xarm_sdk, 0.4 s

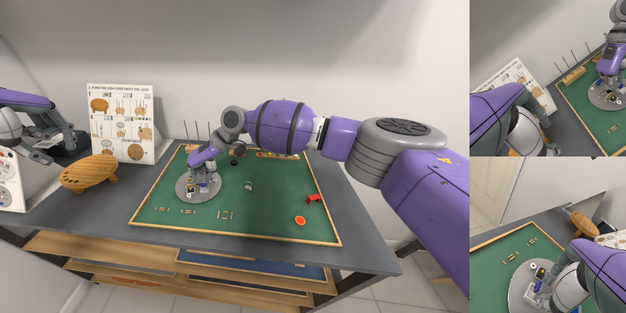R 525 99 54, -1 2 -100, -10 99 2, 5, tips 15 33 124, 16 62 125, 6 45 62, -10 43 56. L 421 332 250, 1 0 -100, -99 15 0, 16, tips 15 -25 124, 15 -69 126, 7 -44 74, -10 -40 66. Base. Head 0 39. Camera 186 0 426, 78 0 -63, 0 -100 0
right.set_servo_cartesian([525.0, 98.6, 54.2, 178.6, -0.6, -174.3])
right.set_gripper_position(47)
right.move_thumb(15.4, 33.2, 124.1)
right.move_index(15.6, 62.3, 125.0)
right.move_middle(6.3, 44.8, 62.3)
right.move_ring(-9.8, 42.5, 56.0)
left.set_servo_cartesian([421.3, 332.0, 250.0, -179.7, 0.2, -98.6])
left.set_gripper_position(146)
left.move_thumb(15.0, -24.6, 124.4)
left.move_index(15.1, -68.6, 125.6)
left.move_middle(6.7, -43.6, 73.6)
left.move_ring(-9.9, -40.1, 66.1)
base.move(0.0, 0.0, 0.0)
head.move(0.0, 39.0)

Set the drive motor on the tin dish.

right.set_servo_cartesian([525.5, 98.6, 43.3, 178.7, -0.6, -174.3])
right.set_gripper_position(0)
right.move_thumb(17.3, 52.3, 116.6)
right.move_index(18.6, 43.6, 118.2)
right.move_middle(6.3, 44.3, 63.0)
right.move_ring(-9.7, 42.1, 56.3)
left.set_servo_cartesian([421.3, 332.1, 250.0, -179.7, 0.2, -98.6])
left.move_thumb(15.2, -24.7, 124.6)
left.move_index(15.1, -68.4, 125.6)
left.move_middle(6.6, -43.6, 73.3)
left.move_ring(-9.9, -40.1, 66.2)
base.move(0.0, 0.3, 0.0)
